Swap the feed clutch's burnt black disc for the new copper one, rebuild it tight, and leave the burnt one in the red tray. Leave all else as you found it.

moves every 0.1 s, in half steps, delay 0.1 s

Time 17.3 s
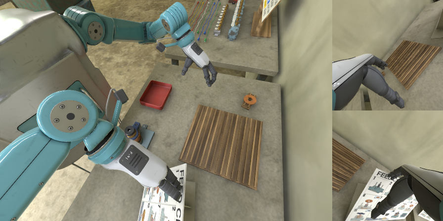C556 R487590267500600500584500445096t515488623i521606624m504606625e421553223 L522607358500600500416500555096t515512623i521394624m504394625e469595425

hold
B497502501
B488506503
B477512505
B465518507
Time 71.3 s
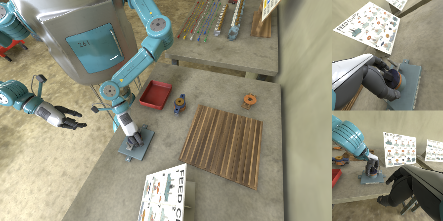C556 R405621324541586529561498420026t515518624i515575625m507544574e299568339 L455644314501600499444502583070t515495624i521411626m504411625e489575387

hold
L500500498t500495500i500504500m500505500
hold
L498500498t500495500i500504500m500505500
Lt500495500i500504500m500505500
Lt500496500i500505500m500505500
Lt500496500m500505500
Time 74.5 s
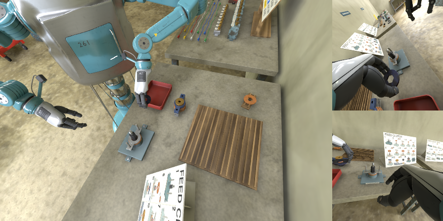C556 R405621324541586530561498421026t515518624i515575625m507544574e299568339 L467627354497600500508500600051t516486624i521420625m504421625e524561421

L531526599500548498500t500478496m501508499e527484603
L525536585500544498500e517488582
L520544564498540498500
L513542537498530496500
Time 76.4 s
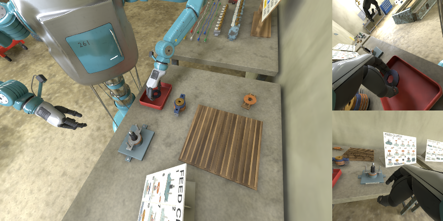C556 R405621324541586529561498420026t515518624i515575625m507544574e299568339 L474649376500600500551500586051t515486624i521420625m504420625e530566444

L500522500
L500510500
L500504500
hold
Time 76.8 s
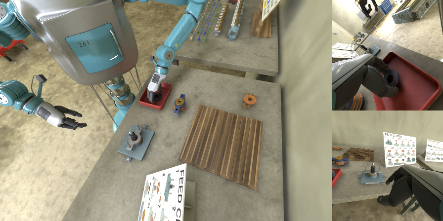C556 R405621324541586529561498421026t515518624i515575625m507544574e299568339 L474654376500600500551500586051t515486624i521420625m504420625e529569443

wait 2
L500498500t501489499i500507499m500504499
Lt500499500i500501500m500501500
L500498500t500501500i500499500m500499500
Lt500501500i500498500m500498500
Lt500501500i500498500m500497500
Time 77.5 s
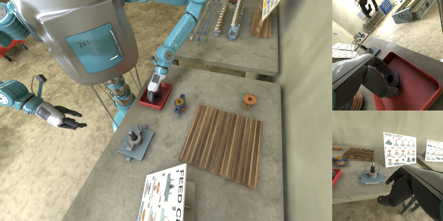C556 R405621324541586529561498420026t515518624i515575625m507544574e299568339 L474654376500600500551500586055t515488624i521418625m504419625e529569443

L500498500t500502500i500497500m500497500
L500488500t500505500i500496500m500495500
L500476500500498500500
L504458500500494502500
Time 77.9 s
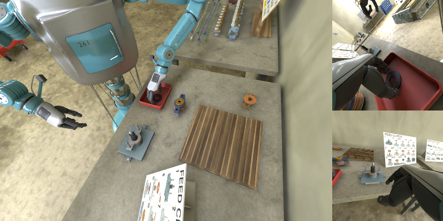C556 R405621324541586529561498420026t515518624i515575625m507544574e299568339 L474652376500600500551500586062t515491624i521415625m504415625e530569443

L510444499498490502500
L534444497498482504500
L561452493495474506500
L585460492493470507500e501472558
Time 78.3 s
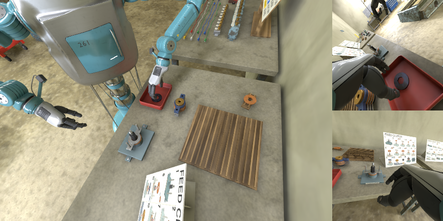C556 R405621324541586529561498421026t515518624i515575625m507544574e299568339 L479641376498600498542502591065t515493624i521414625m504413625e531564449

L599468489493470505500
L605476489496468504500
L607482490500466502500
L607488490502462500500
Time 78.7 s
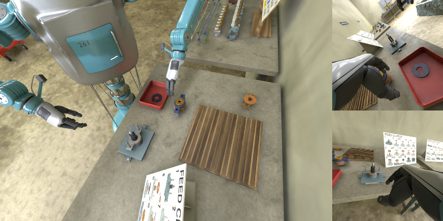C556 R405621324541586529561498421026t515518624i515575625m507544574e299568339 L499635374495600494520507598065t515493624i521414625m504413625e531559460

L608492488504458496500
L606496487507454495500
L607498490510450495500
L607502490512448497500e504490476
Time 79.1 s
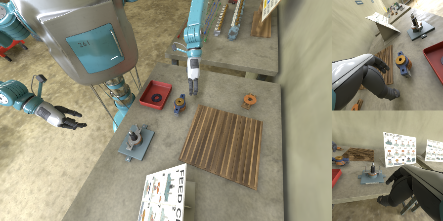C556 R405621324541586529561498420026t515518624i515575625m507544574e299568339 L522634371498600497489503599065t515493624i521414625m504413625e530558463

L606504487512448497500
L608504488510450497500
L608506488508454499500
L608506488506456499500
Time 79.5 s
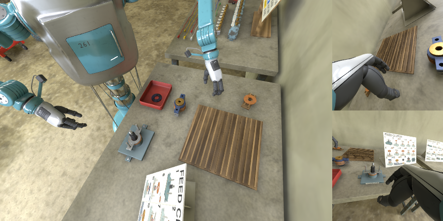C556 R405621323541586529561498420026t515518624i515575625m507544574e299568339 L544634369499600504454496589065t515493624i521414625m504413625e531557457

L608508488504460498500
L608508488500462498500
L608508488498464498500
L607510490496466498500e494514437
